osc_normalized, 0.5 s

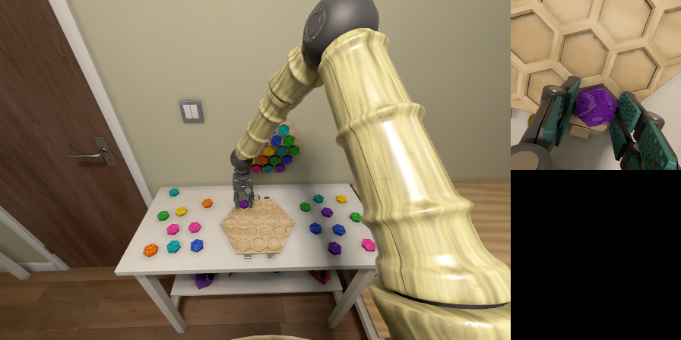R 745 -109 34, 1 0 -100, 19 98 0, 46. Base. Head -13 36. Camera 135 -20 661, 79 -18 -59, -22 -97 0

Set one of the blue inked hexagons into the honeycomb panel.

[-0.041, 0.052, 0.181, 0.002, 0.001, 0.032, -0.03, 0.000, 0.000, 0.000, 0.000, 0.000]
